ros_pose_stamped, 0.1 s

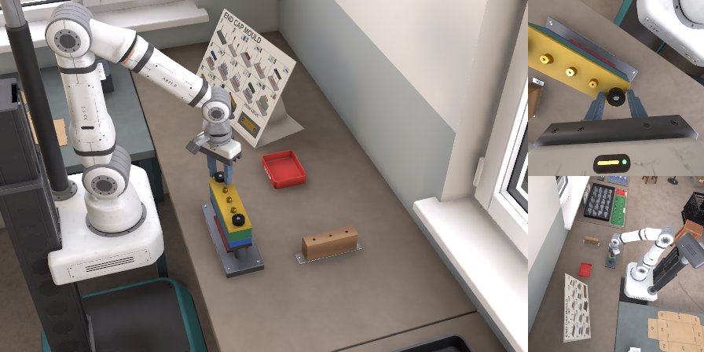R 343 -69 891, 0 0 -100, -59 81 0, 41. Base. Camera 69 -1370 2015, 22 73 -65, 96 -29 0
pose: {position: {x: 0.3434, y: -0.0694, z: 0.8909}, orientation: {x: 0.310, y: -0.951, z: 0.000, w: 0.000}}
gripper: {position: 0.0408}
base: {forward: 0.0000, left: 0.0000, turn_left: 0.000}

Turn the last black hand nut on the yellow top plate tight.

pose: {position: {x: 0.3435, y: -0.0694, z: 0.8908}, orientation: {x: 0.527, y: -0.850, z: 0.000, w: 0.001}}
base: {forward: 0.0001, left: 0.0000, turn_left: 0.000}
